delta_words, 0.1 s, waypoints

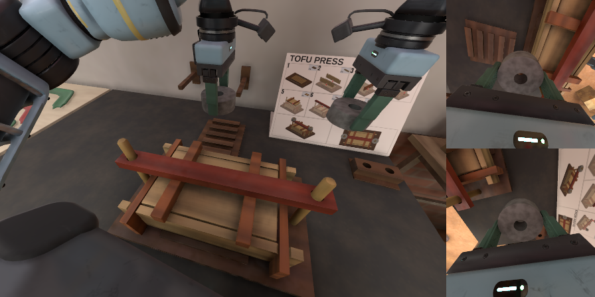R 271 180 280, -1 100 -1, 24 1 97, 79. L -10 181 334, 0 100 -1, -25 -1 -97, 79. Base. Head 22 46. Camera 418, 0 72 69, 100 0 0

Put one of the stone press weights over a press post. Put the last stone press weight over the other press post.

R left 29 up 7 near 21 cw 1 close 10 L left 74 up 4 away 2 tipaway 0 close 10 B500500500 E500500
